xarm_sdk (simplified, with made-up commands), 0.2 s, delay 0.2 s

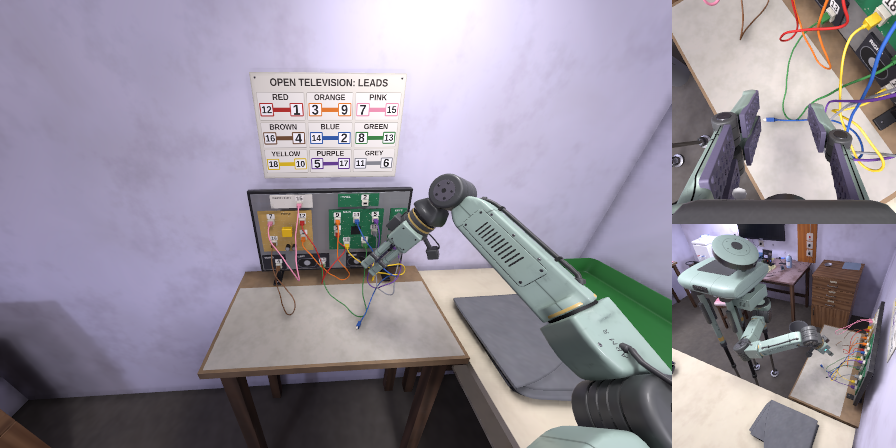R 720 -133 215, 25 51 -82, 84 -53 -7, 46. Base. Head -3 27. Camera 247 -5 565, 89 -5 -45, -5 -100 0
arm.set_servo_cartesian([719.6, -133.3, 215.4, -175.0, -34.4, 55.0])
arm.set_gripper_position(323)
base.move(0.0, 0.0, 0.0)
head.move(-3.1, 27.0)

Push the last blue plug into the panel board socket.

arm.set_servo_cartesian([699.9, -110.9, 164.1, -180.4, -26.4, 97.3])
